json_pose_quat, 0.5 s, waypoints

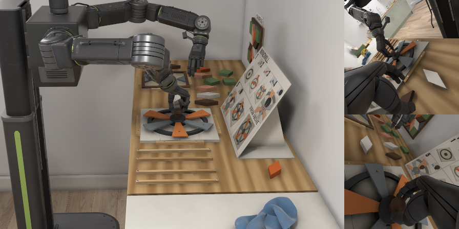R 463 -23 66, -1 -1 -100, 84 55 -1, 28, tips 12 19 105, 20 59 106, 5 60 106, -8 33 55, -18 33 50. L 546 241 123, 0 -2 -100, 33 94 -2, 49, tips 13 -9 104, 20 -70 105, 6 -70 105, -9 -34 55, -18 -33 50. Base. Camera 339 -1679 787, 6 91 -41, 100 -6 1
{"right": {"position": [0.463, -0.023, 0.066], "rotation": [0.001, -0.476, -0.880, 0.003], "gripper": 0.028, "thumb": [0.012, 0.019, 0.105], "index": [0.020, 0.059, 0.106], "middle": [0.005, 0.060, 0.106], "ring": [-0.008, 0.033, 0.055], "little": [-0.018, 0.033, 0.050]}, "left": {"position": [0.546, 0.241, 0.123], "rotation": [0.002, 0.168, 0.986, -0.008], "gripper": 0.049, "thumb": [0.013, -0.009, 0.104], "index": [0.020, -0.070, 0.105], "middle": [0.006, -0.070, 0.105], "ring": [-0.009, -0.034, 0.055], "little": [-0.018, -0.033, 0.050]}, "base": [0.000, 0.000, 0.000]}

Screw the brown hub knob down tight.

{"right": {"position": [0.463, -0.022, 0.066], "rotation": [0.001, -0.894, -0.448, 0.002], "gripper": 0.009, "thumb": [0.015, 0.041, 0.098], "index": [0.018, 0.047, 0.102], "middle": [0.004, 0.047, 0.101], "ring": [-0.008, 0.034, 0.051], "little": [-0.017, 0.033, 0.047]}, "left": {"rotation": [0.001, 0.164, 0.986, -0.009], "index": [0.020, -0.071, 0.105]}, "base": [0.000, 0.001, 0.001]}
